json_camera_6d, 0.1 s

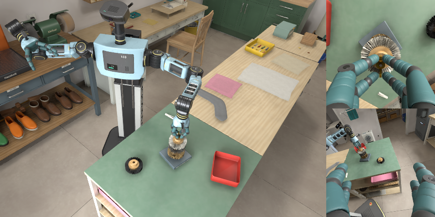R -592 -245 1162, 68 73 -6, -69 62 -37, 112, tips 19 -66 131, 19 66 131, -19 66 131, -19 -66 131. L 87 136 1260, -7 73 68, -100 -3 -7, 5, tips 19 10 131, 19 -11 131, -19 -12 131, -19 11 131. Base. Camera 1158, 7 -73 -68
{"right": {"position": [-0.592, -0.245, 1.162], "rotation": [0.232, -0.295, -0.927, -0.692, 0.619, -0.371], "gripper": 0.112, "thumb": [0.019, -0.066, 0.131], "index": [0.019, 0.066, 0.131], "middle": [-0.019, 0.066, 0.131], "ring": [-0.019, -0.066, 0.131]}, "left": {"position": [0.087, 0.136, 1.260], "rotation": [0.029, 0.681, -0.731, -0.997, -0.030, -0.068], "gripper": 0.005, "thumb": [0.019, 0.010, 0.131], "index": [0.019, -0.011, 0.131], "middle": [-0.019, -0.012, 0.131], "ring": [-0.019, 0.011, 0.131]}, "base": [0.000, 0.000, 0.000]}

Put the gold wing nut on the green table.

{"right": {"position": [-0.591, -0.245, 1.161], "rotation": [0.232, -0.296, -0.926, -0.692, 0.619, -0.371], "gripper": 0.112, "thumb": [0.019, -0.066, 0.131], "index": [0.019, 0.066, 0.131], "middle": [-0.019, 0.066, 0.131], "ring": [-0.019, -0.066, 0.131]}, "left": {"position": [0.086, 0.141, 1.264], "rotation": [0.028, 0.680, -0.732, -0.997, -0.031, -0.067], "gripper": 0.000, "thumb": [0.019, 0.005, 0.131], "index": [0.019, -0.006, 0.131], "middle": [-0.019, -0.008, 0.131], "ring": [-0.019, 0.006, 0.131]}, "base": [0.000, 0.000, 0.000]}
